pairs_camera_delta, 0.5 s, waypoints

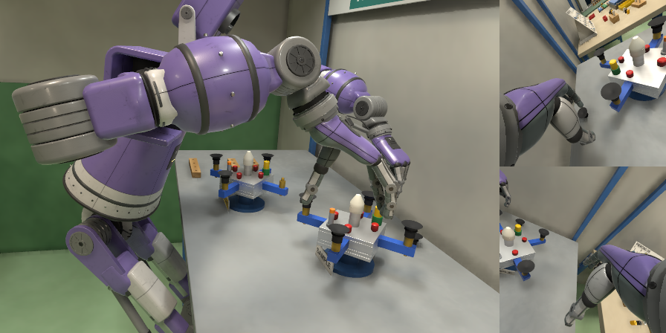R 147 54 570, -6 95 31, 99 9 -9, 96, tips 15 -12 123, 21 106 124, 4 106 125, -13 107 122. L 358 59 973, -7 95 31, -52 -30 80, 37, tips 15 -11 125, 15 -82 125, 6 -44 74, -10 -40 66. Base. Camera 468, 6 -95 -31

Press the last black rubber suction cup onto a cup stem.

R: position x=+0 y=+0 z=+0 thumb thumb_x=+0 thumb_y=+0 thumb_z=+0 ring ring_x=+0 ring_y=+0 ring_z=+0 | L: position x=+0 y=+0 z=+0 grip=+1 thumb thumb_x=+0 thumb_y=+1 thumb_z=+0 index index_x=+0 index_y=+0 index_z=+0 middle middle_x=+0 middle_y=+0 middle_z=+0 ring ring_x=+0 ring_y=+0 ring_z=+0 | base forward=+39 left=-48 turn_left=+0.1
